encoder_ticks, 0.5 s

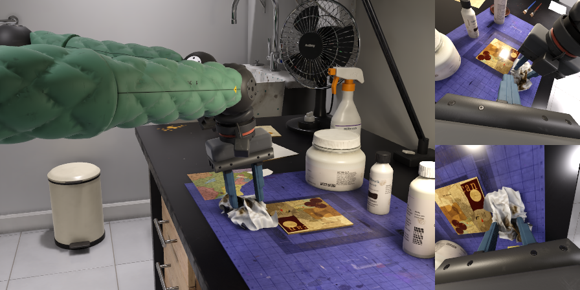R joints 86 21 -95 65 84 -74 -45, 1013 -67 799, 16 4 -99, -99 -1 -16, 40. L joints 82 27 -87 67 -64 45 -44, 1039 19 868, 27 -71 -64, -93 -36 0, 0. Torso joints 567. Camera 743 -851 1144, 25 93 -28, 96 -27 -1
3031,2282,964,2788,3006,1207,1536,40,2983,2358,1053,2809,1318,2556,1549,0,567

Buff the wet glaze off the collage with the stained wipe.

3031,2283,965,2790,3005,1207,1535,0,2983,2358,1053,2809,1318,2556,1549,0,567
